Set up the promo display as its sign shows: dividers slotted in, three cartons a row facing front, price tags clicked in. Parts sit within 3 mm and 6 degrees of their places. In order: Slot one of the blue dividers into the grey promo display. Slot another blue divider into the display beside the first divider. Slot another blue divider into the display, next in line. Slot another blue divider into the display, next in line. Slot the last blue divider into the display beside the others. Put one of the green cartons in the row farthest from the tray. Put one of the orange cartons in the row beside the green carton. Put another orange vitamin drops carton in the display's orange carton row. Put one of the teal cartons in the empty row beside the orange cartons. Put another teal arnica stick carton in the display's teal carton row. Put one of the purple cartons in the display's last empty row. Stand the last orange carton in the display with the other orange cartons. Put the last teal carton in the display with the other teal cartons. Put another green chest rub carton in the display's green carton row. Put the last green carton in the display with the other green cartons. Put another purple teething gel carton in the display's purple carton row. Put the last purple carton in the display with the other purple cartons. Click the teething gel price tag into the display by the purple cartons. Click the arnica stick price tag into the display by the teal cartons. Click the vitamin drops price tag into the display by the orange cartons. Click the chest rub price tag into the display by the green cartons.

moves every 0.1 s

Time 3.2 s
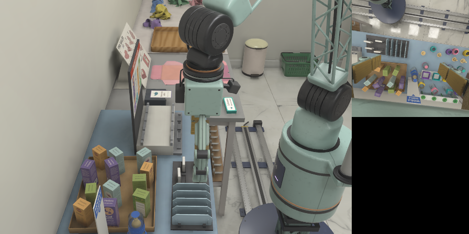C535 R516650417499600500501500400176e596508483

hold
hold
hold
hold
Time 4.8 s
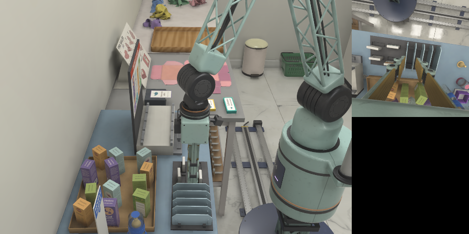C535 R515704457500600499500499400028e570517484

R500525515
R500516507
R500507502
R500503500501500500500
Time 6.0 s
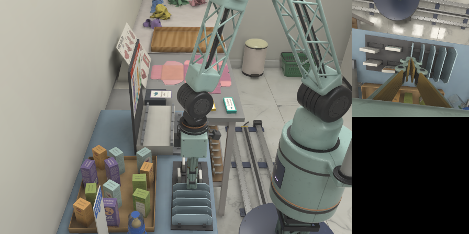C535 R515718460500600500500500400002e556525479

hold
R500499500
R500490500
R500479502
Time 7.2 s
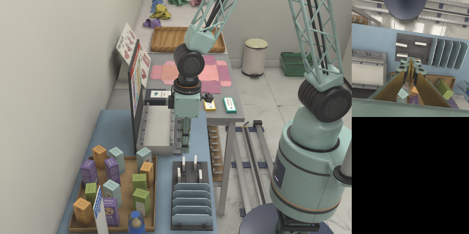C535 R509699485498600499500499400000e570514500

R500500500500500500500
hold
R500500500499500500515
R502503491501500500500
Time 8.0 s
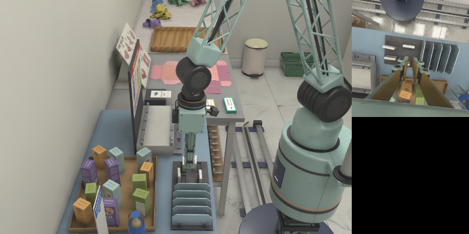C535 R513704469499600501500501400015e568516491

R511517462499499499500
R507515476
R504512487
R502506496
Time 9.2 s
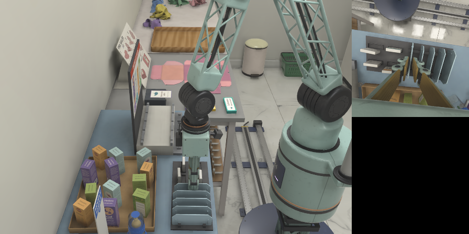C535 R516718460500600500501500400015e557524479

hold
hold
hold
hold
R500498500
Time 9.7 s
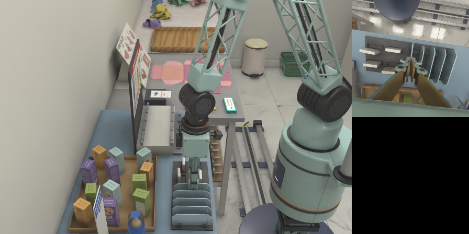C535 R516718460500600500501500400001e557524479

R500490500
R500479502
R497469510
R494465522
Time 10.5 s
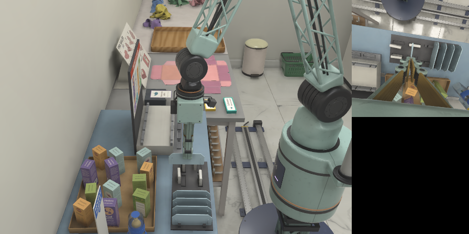C535 R510700482499600497501497400001e570514499

R482492566504501502500
R483493565504500502500
R484493566504500502500
R483494567504500502500
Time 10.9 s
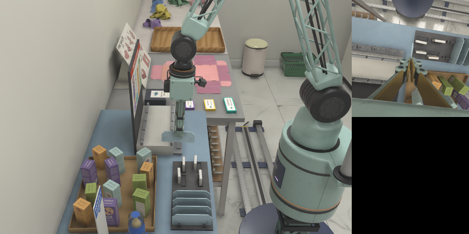C535 R502696509496600497501497400001e571513513

R483494568
R483494568503501502500
R483494568503501502500
R482494568504500502500
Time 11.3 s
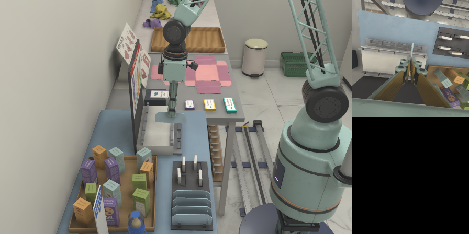C535 R495693537494600497500497400001e569514527

R482494568504500502500
R483496568
R483500567503501502500
R483505563
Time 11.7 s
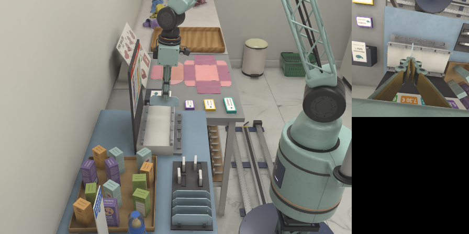C535 R487691565492600497501497400001e566517540

R487513553503500502500
R490519540503500502500
R494520523
R497516509
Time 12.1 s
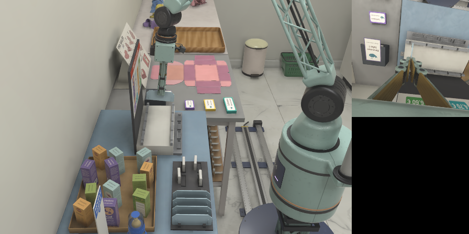C535 R482697582490600498501498400001e559523551

R500510502
R500504500
hold
hold
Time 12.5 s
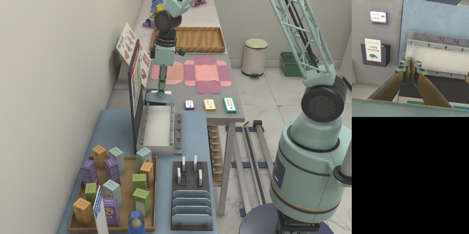C535 R482700583490599500500500400001e558524551

R500500502
R500501503
R500507502
R500513501
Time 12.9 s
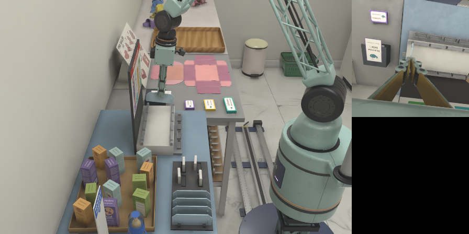C535 R482701583490599500501500400001e557525552

R500514501
R501509500
R503504500
R504501500
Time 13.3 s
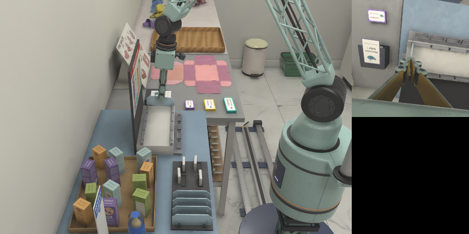C535 R483705584490599500501500400001e555526553

R501502500500500497500
R498503500500500493500
R497505500500500492500
R497506500501500496500
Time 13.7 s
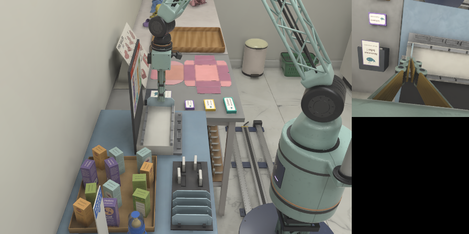C535 R482706584498600500500500400001e550529553

R498506499501500499500
R498506500500500499500
R499503500
R499503500
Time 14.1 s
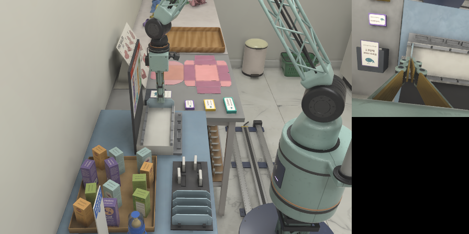C535 R481708584501600500500500400001e548531553

hold
hold
R500502500
R500501500500500501510
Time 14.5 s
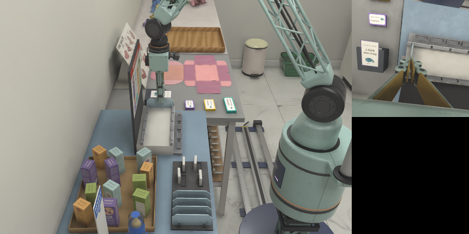C535 R481708584501600500500500400001e548531553

R500501500500500501509
hold
hold
R500498500
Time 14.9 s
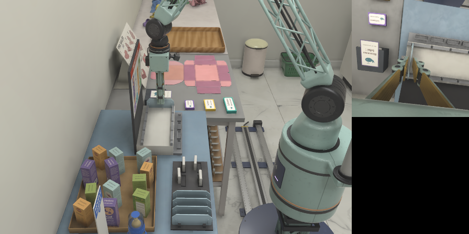C535 R481708584500600500500500400015e548531553

R500489500
R500479500
R500467498
R501461494
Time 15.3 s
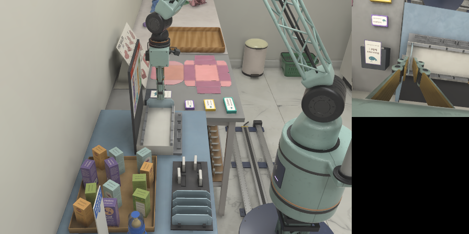C535 R481700583500600500500500400015e553527551

R505466477
R510477459
R513491443
R516500435
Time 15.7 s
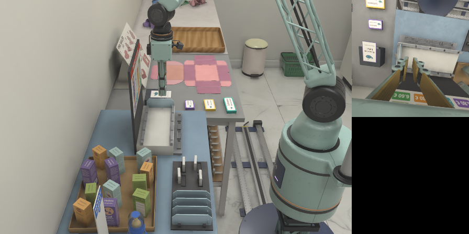C535 R485689568499600501500501400015e562519540

R516507432
R516509433
R516510433
R516511433
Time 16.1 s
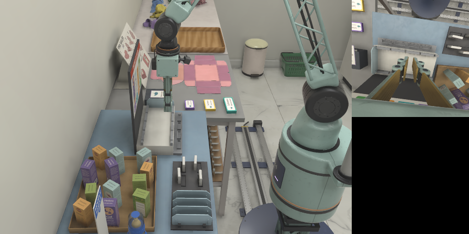C535 R492693540499600502500502400015e566516526

R516510432
R516511433
R517511433
R517511433
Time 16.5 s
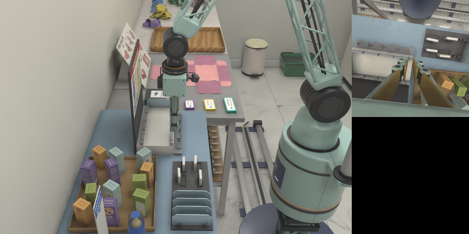C535 R499697512499600503500503400015e567515512

R517511433
R516511432
R516511432
R516511433
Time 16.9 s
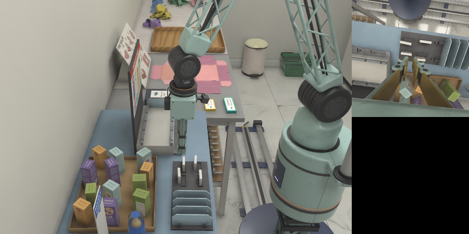C535 R507701484499600503500503400015e567516497

R516512435
R516513437
R514513446
R510513458
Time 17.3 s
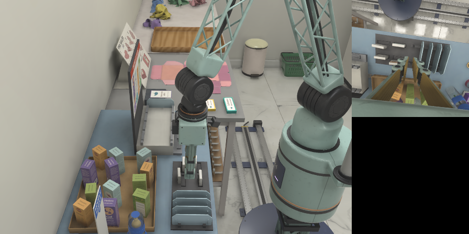C535 R514706459499600503500503400015e566519482

R506512474
R503511486
R501507496
hold
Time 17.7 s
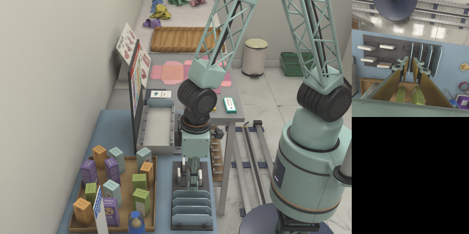C535 R515710452500600501500501400015e564521476

hold
hold
R499509499
R499517499
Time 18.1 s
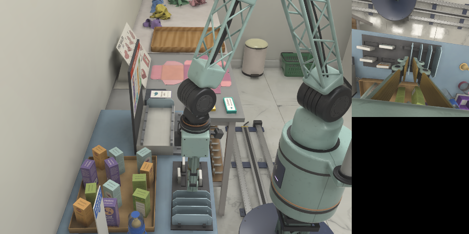C535 R515711452500600500500500400015e563522477

R499521500
R501516500500500500485
R501509500
hold
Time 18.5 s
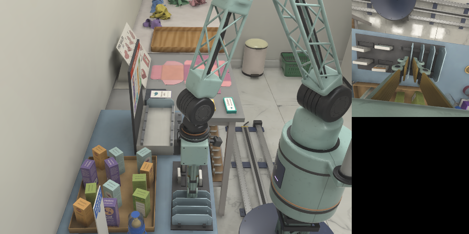C535 R515718451500600500500500400015e557526473

hold
hold
hold
R500499500
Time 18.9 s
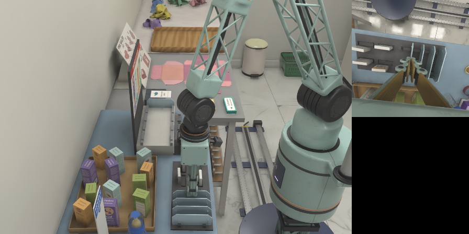C535 R515718451500600500500500400001e557526474

R500491500
R499480501
R498470508
R495466518
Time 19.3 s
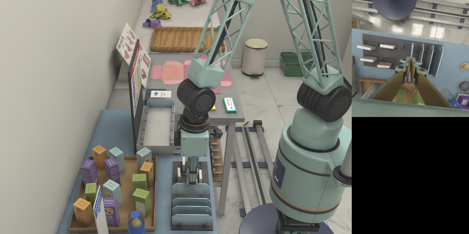C535 R515709454500600500500500400001e563521477

R491468536500500500500
R486475551500500501500
R483483561501500502500
R483488564
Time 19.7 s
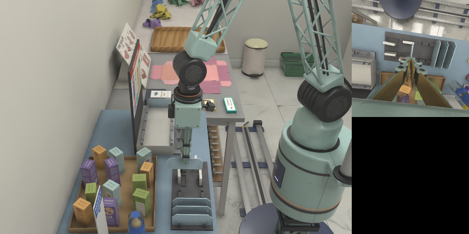C535 R508699475498600497501497400001e570515493

R483491564503501502500
R482493564
R483493564504500502500
R483494565504500502500
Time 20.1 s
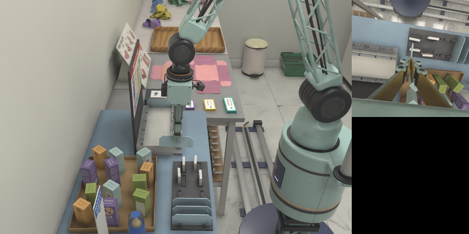C535 R501696501496600497501497400001e570514508

R483493565503500503500
R483494565
R483494565504501502500
R482494565504501502500
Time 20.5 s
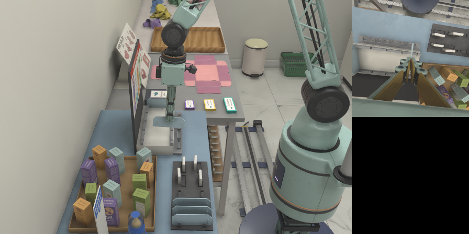C535 R493693528493600497500497400001e569514521

R483494564
R483496565503500502500
R483501563
R484507559503500502500
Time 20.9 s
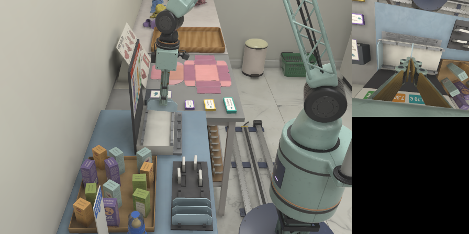C535 R486691555492600497501497400001e566516533

R487514548
R491520534503500502500
R495520518
R498515507
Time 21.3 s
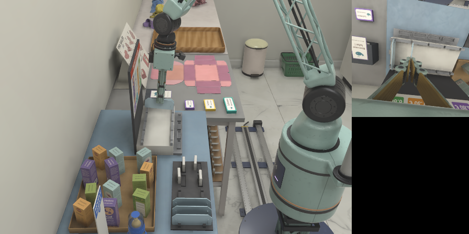C535 R482698567490599498501498400001e559521542

R500508501
hold
hold
hold
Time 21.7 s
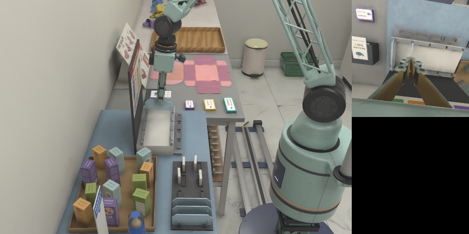C535 R482700567489599500501500400001e558522542

R500508500
R500514500
R500515500
R501509500
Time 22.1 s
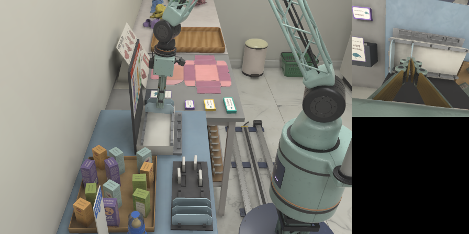C535 R482704567490599500501500400001e555524544

R503504500
R504502500500501499500
R502502499500501496500
R498503500500500493500
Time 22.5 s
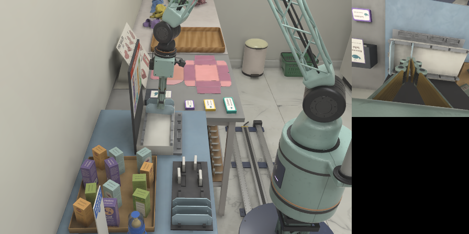C535 R483705567493600500500500400002e554524544

R497505500500500492500
R498506500500500496500
R498506499
R498506500500500500500
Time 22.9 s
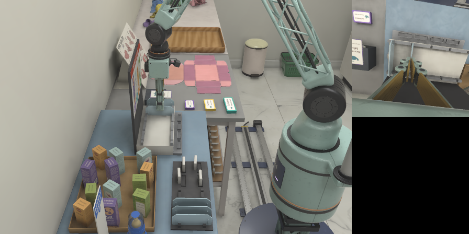C535 R482707567499600500500500400001e549528544

R499504500500500499500
hold
hold
R500502500
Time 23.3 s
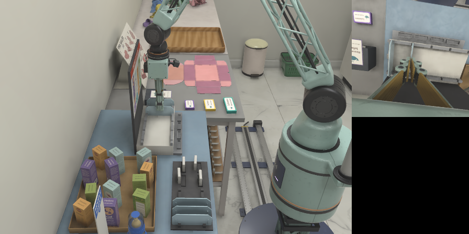C535 R481708567500600500500500400001e548528544

R500501500500500500510
R500501500500500500509
hold
hold
